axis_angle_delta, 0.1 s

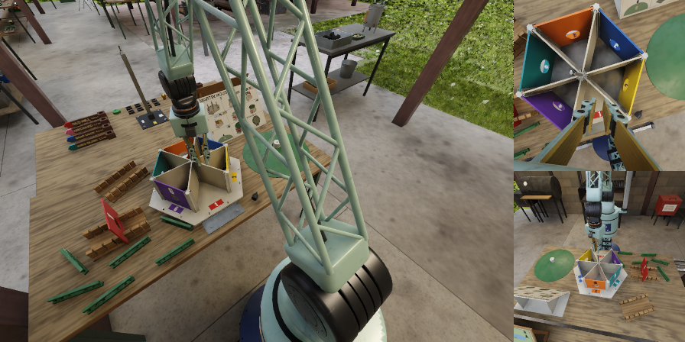R 673 -20 241, 0 -2 -100, -42 -91 2, 18. Base. Camera 43 162 848, 53 -40 -74, -61 -80 0

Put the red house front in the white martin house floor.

position: 0.4 5.3 -0.2; rotation: 0.30 -0.06 0.95 3.7
base: 0.0 0.0 0.0
